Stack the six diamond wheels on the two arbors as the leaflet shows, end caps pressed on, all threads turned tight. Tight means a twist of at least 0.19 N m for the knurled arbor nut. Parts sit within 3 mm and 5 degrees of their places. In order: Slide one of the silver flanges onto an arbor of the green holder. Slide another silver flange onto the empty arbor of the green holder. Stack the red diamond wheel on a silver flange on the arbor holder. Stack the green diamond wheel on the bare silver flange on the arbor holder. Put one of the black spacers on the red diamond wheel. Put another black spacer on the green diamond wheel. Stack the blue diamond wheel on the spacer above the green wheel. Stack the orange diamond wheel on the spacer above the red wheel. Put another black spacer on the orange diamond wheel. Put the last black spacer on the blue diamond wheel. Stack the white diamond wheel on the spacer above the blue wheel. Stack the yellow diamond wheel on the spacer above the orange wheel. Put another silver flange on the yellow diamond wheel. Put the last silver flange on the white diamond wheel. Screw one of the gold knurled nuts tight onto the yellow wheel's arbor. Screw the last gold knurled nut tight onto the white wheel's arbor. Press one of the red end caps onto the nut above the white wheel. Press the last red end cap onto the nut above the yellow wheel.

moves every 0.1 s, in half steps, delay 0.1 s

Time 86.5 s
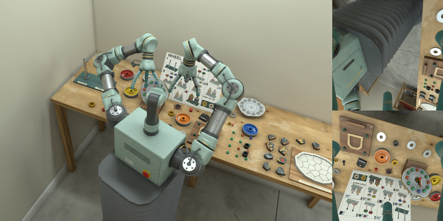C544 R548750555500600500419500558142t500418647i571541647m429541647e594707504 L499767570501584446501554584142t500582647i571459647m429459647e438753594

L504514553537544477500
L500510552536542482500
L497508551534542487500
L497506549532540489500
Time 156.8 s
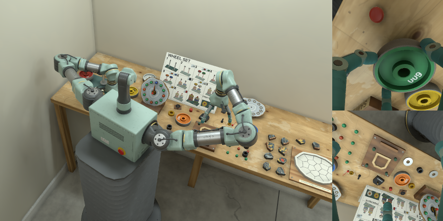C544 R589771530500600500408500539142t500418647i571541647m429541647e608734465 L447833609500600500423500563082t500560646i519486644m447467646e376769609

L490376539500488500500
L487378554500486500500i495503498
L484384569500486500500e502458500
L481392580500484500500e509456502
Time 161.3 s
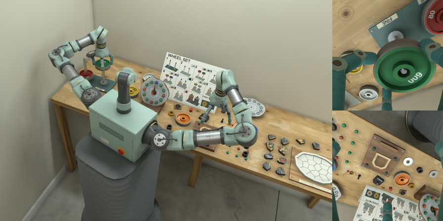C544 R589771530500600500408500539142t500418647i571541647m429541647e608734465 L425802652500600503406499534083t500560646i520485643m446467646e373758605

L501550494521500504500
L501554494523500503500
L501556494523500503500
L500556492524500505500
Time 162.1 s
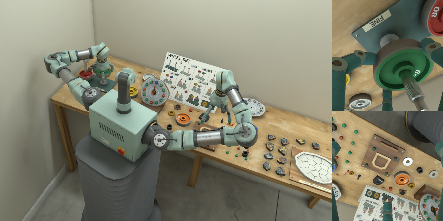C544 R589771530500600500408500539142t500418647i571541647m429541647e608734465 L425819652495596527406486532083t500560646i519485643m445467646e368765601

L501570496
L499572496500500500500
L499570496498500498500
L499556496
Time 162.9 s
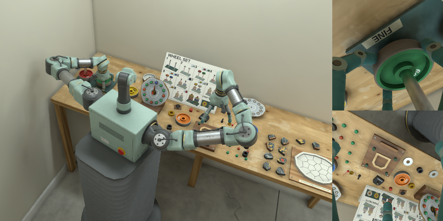C544 R589771530500600500408500539142t500418647i571541647m429541647e608734465 L425837652495595529406485532084t500561646i519486643m444467646e367769600

L500498498500500500500t500503500i503498500m498499500
Lt500504500i504497500m497499500
Lt500510500i520489503m490495500
Lt500511500i533483503m488494500
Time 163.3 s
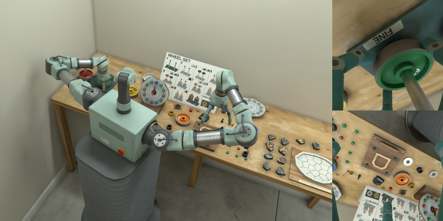C544 R589771529500600500408500539142t500418647i571541647m429541647e608734465 L425837652495596529406485532092t500565646i523483643m441466646e367769601

Lt500506500i534483503m493496500
Lt500499500m500500501
Lm505503501
Lt500497500i505498499m506503500
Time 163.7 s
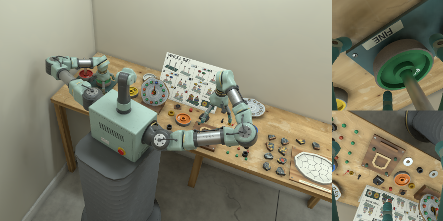C544 R589771530500600500408500539142t500418647i571541647m429541647e608734465 L425837652495596529406485532129t500572646i557466647m432461646e367769601

Lm506503500
hold
hold
L500496498
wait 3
L500496498
hold
hold
L500476492
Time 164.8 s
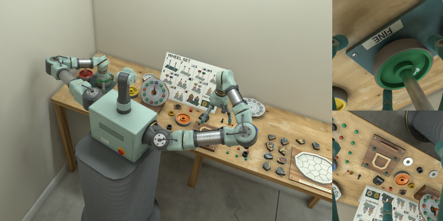C544 R589771530500600500408500539142t500418647i571541647m429541647e608734465 L425837652495596529406485532125t500570646i561465646m439465647e367769601

L503454485t500497500i496503500m504502500
L504428481500502500500t500489500i489507500m510506500
L504408479498506500500m510506500
L501384484498512500500t500491500i489506500m510506500
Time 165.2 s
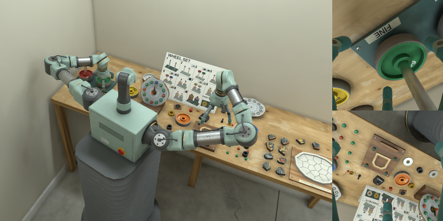C544 R589771530500600500408500539142t500418647i571541647m429541647e608734465 L425830650495595529406485532111t500564646i554469646m445468647e366768600

Re500500502 L500366490498520500500t500495500i489506500m510506500e500468498
L503352493498526500500t500496500i489506500m511506500
L511346495496532501500t500494500i489506500m510506500
L527350494496542501500t500492500i490506500m510506500
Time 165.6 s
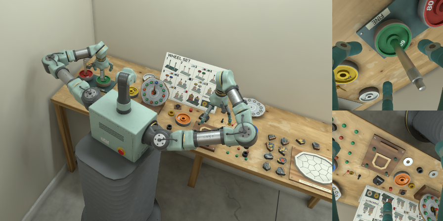C544 R589771530500600500408500539142t500418647i571541647m429541647e608734465 L426805649499596529412486545084t500556646i541476646m458476647e366762599

L547360492494552501500t500491500i490506500m510506500
L568386491494560501500t500492500i495503500m510506500
L586414490494564501500t500488500i496502500m504503500
L598448489494566501500t500488500i497502500m504502500
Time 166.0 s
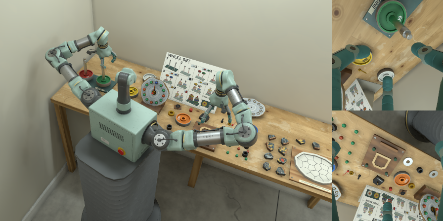C544 R589771530500600500408500539142t500418647i571541647m429541647e608734465 L434787648506597525426487567065t500546646i533481646m468482647e371756603

L606470487495566503500t500496500i499501500m501501500
L608486487495568503500t500498500i493504499m507504499
L612494486495568503500t500497500i499501500m501500500
L612496488495566503500t500497500i498501500m502501500
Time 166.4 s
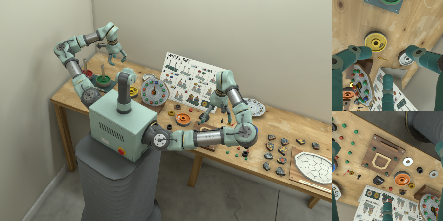C544 R589771530500600500408500539142t500418647i571541647m429541647e608734465 L451782646512598518457489589054t500539646i529483646m472484646e381750610

L614498488497566503500t500493499i494503498m506503498
L614498488497566505500t500499500i499500500m499500500
L614498488497566505500t500499500i502499500m498499500
L612498488497566505500i504498501e603472531
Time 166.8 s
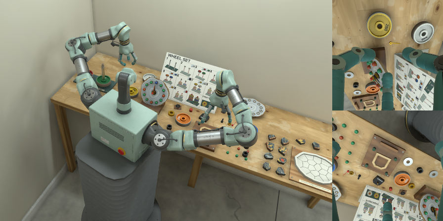C544 R589771530500600500408500539142t500418647i571541647m429541647e608734465 L470782644515598510493491599046t500534646i526485645m474485646e395747617

L612498486497566505500
L612496488499568504500
L614496486499568504500
L614498486499566506500
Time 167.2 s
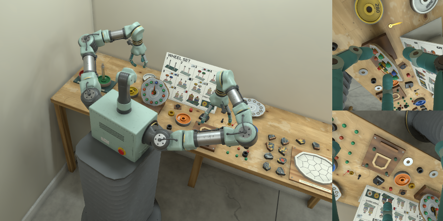C544 R589771529500600500408500539142t500418647i571541647m429541647e608734465 L489782642514599503531493595051t500534646i529483646m471484646e412742622

L614500486501566506500
L611502484501566506500
L608504481501566504500
L603512474503566505500
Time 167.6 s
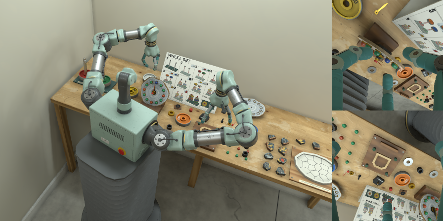C544 R589771529500600500408500539142t500418647i571541647m429541647e608734465 L507783640510599498564495577051t500534646i529483646m471484646e432739623

L598518469503566505500
L594524461503568505500
L589530458503568503500
L585538451505568503500
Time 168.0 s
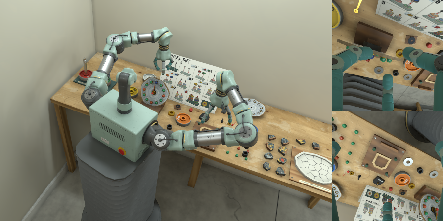C544 R589771529500600500408500539142t500418647i571541647m429541647e608734465 L524786635506600496588497548051t500534646i529483646m471484646e450737621

L580544446505566503500
L575550441505566503500
L572554437505566503500
L565554441506562501500
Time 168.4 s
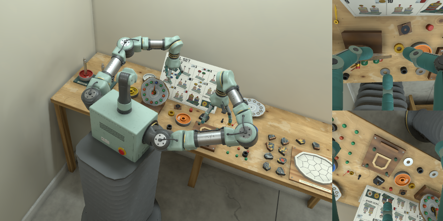C544 R589771529500600500408500539142t500418647i571541647m429541647e608734465 L537794626502600497599498512051t500534646i529483646m471484646e465739617

L558552446504554501500
L543544460504542501500
L529536471502530500500
L515524483502518500500
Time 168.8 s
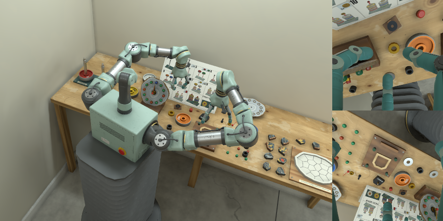C544 R589771529500600500408500539142t500418647i571541647m429541647e608734465 L547802618500600499598500482051t500534646i529483646m471484646e475743614

L506514490502510500500
hold
L497502497
hold
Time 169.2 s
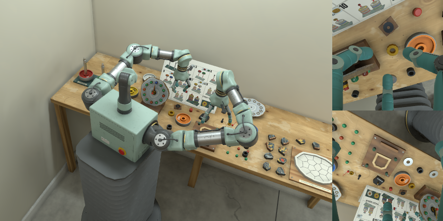C544 R589771529500600500408500539142t500418647i571541647m429541647e608734465 L549805617500600500597500476051t500534646i529483646m471484646e478745613

hold
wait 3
L494498501
hold
L494498501
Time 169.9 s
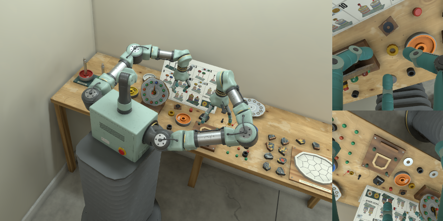C544 R589771529500600500408500539142t500418647i571541647m429541647e608734465 L548805617500600500597500476051t500534646i529483646m471484646e477745613

hold
hold
L496498499
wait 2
B500499491
B501499475
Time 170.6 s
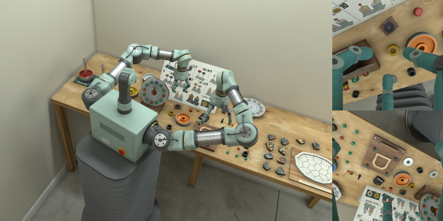C544 R589771529500600500408500539142t500418647i571541647m429541647e608734465 L548805617500600500597500476051t500534646i529483646m471484646e477745613

B501498458
B501497445
B501496438
B501496437
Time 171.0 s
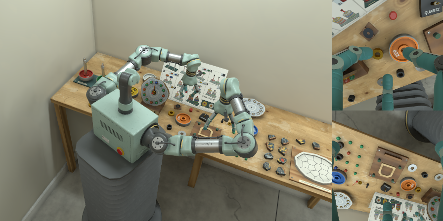C544 R594771513500600500414500551142t500418647i571541647m429541647e604734450 L564805606500600500593500464051t500534646i529483646m471484646e491745612

B501496444
B501497456
B501499473
B501500487
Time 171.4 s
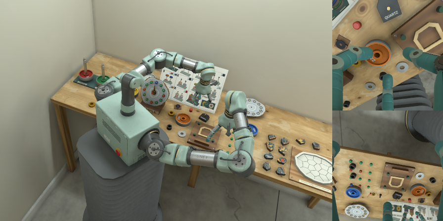C544 R596771494500600500423500563142t500418647i571541647m429541647e596734429 L581805590500600500586500450051t500534646i529483646m471484646e511745607

B501499485
B501498470
B501498452
B502497441
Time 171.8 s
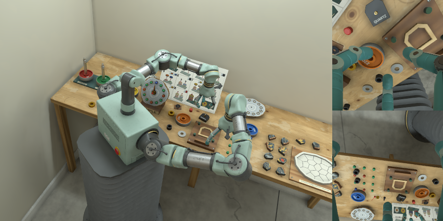C544 R595771487500600499427501568142t500418647i571541647m429541647e592733422 L587806584500600500583500444051t500534646i529483646m471484646e518745604

B503496436
B503497439
B502498449
B501498464
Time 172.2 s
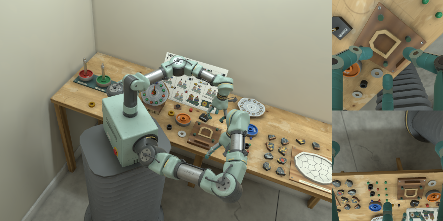C544 R594771463500600500441500581142t500418647i571541647m429541647e578734401 L603805560500600500571500430051t500534646i529483646m471484646e538745594

B501499483
B505495495
B515486497
B527475493
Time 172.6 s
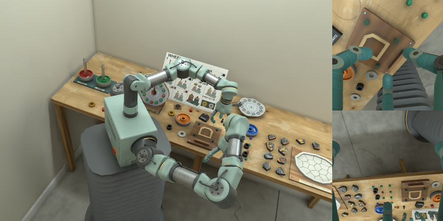C544 R592770458501600500445501583142t500418647i571541647m429541647e573733394 L607805554501600500568499427051t500534646i529483646m471484646e546745590

B534469491
B535469491
B529474492
B517485495
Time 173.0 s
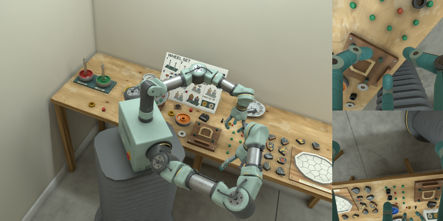C544 R613772448499600500447500585142t500418647i571541647m429541647e587734387 L629807544499600500566501425051t500534646i529483646m471484646e565746582

B508493498
B511491497
B522481494
B533472492
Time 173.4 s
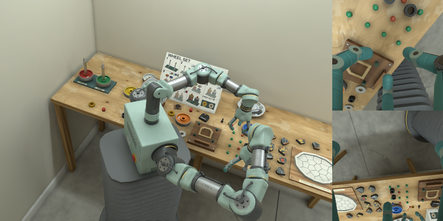C544 R613769446502600499448502585142t500418647i571541647m429541647e594733383 L632803542502600500565498424051t500534646i529483646m471483646e572745581

B537469491
B533473491
B522482494
hold
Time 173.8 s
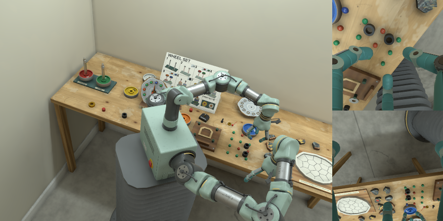C544 R638773435498600500450499587142t500418647i571541647m429541647e608734375 L657807530498600501563501422051t500534646i529483646m471483646e593746570

hold
hold
hold
hold
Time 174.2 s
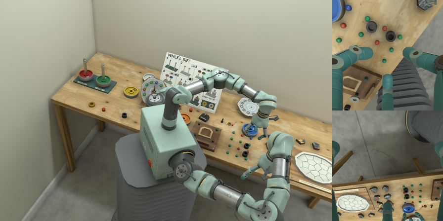C544 R631769438502600499450502586142t500418647i571541647m429541647e610733374 L651804533502600499563499422051t500534646i529483646m471483646e594745573

hold
hold
hold
hold
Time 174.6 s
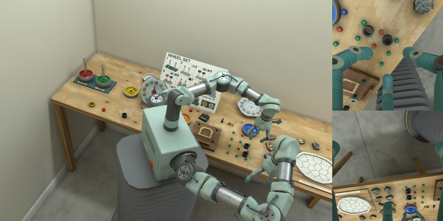C544 R636772435499600500450500587142t500418647i571541647m429541647e610734374 L656806530499600500563501422051t500534646i529483646m471483646e596746570

hold
hold
hold
hold
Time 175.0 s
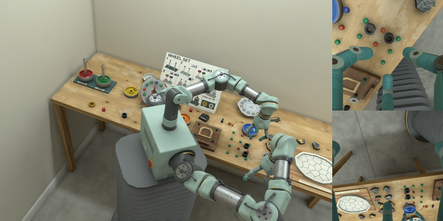C544 R634770436500600500450500587142t500418647i571541647m429541647e610733374 L654805531500600500563500422051t500534646i529483646m471483646e595745571

L499512510
R495496503 L498528524
L500554540
L504576551500498500500
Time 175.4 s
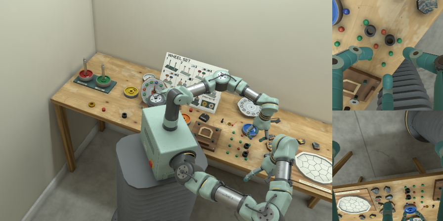C544 R634771436500600500450500587142t500418647i571541647m429541647e610734374 L655808532500600500563500422051t500534646i529483646m471483646e595746571

L506596558
L507604559
L505602552500498500500
L504592545
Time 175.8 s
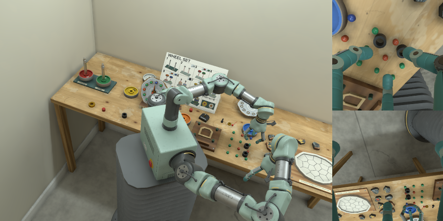C544 R634771436500600500450500587142t500418647i571541647m429541647e610734374 L656824541500600500564500423051t500534646i529483646m471483646e595755576

L500572531
L499554520
L498532509
L499518504
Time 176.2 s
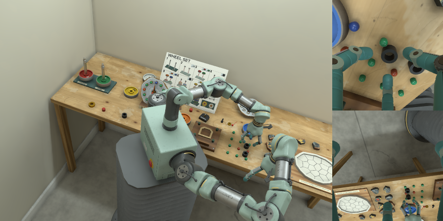C544 R634771436500600500450500587142t500418647i571541647m429541647e610734373 L657836546500600500564500423051t500534646i529483646m471483646e595764578

hold
L496502502
hold
hold
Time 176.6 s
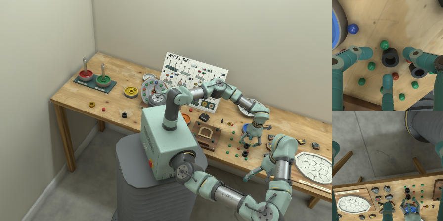C544 R634771436500600500450500587142t500418647i571541647m429541647e610734373 L657837546500600500564500423051t500534646i529483646m471483646e595766578

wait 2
L496500502
L495502503
L495506506
L494508508
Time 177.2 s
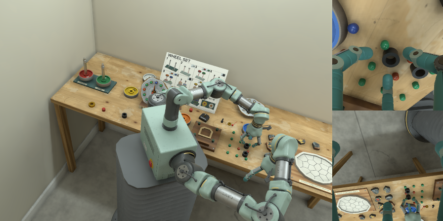C544 R634771436500600500450500587142t500418647i571541647m429541647e610734374 L657838547500600500564500423051t500534646i529483646m471483646e595766578

L494510508
L493512505
L495512503
L496512502
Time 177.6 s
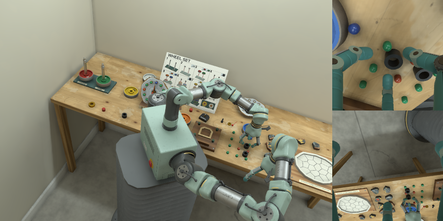C544 R634771436500600500450500587142t500418647i571541647m429541647e610734374 L656840548500600500564500423051t500534646i529483646m471483646e594767579

L496512502
L497514500
L497514500
hold
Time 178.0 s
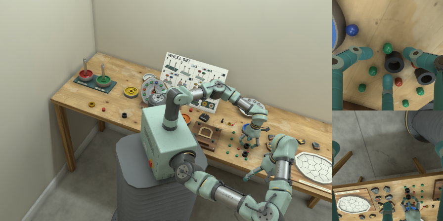C544 R634771436500600500450500587142t500418647i571541647m429541647e610734374 L656843548500600500564500423051t500534646i529483646m471483646e594768579

hold
hold
Lt500498500i498501500m502501500
Lt500489500i491505500m509505500
Li490506500m510505500
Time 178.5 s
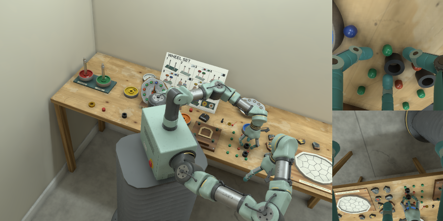C544 R634771436500600500450500587142t500418647i571541647m429541647e610734374 L656844548500600500564500423049t500533646i528484646m472484646e594769579

Lt500489500i491505500m509505500
Lt500498499i497502499m503502499
Lt500496498i495503497m506505497
Lt500495497i494503496m507507495
